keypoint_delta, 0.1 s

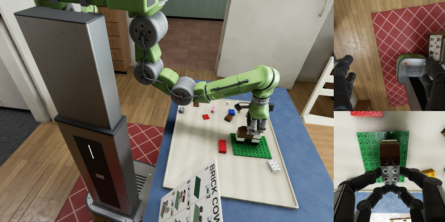R 383 618 612, 15 99 -2, 12 0 99, 24, tips 18 -18 145, 18 23 146, -18 5 146, -18 -4 147. L -460 583 1316, 0 100 0, 95 0 -32, 126, tips 18 74 147, 18 -74 147, -18 -74 147, -18 74 147. Base. Camera 1580, 1 65 76, 100 -1 0

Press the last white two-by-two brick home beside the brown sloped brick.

R498513501501499515498499486t500530483i500457474m500458466r500542463 L501500500 B500500500
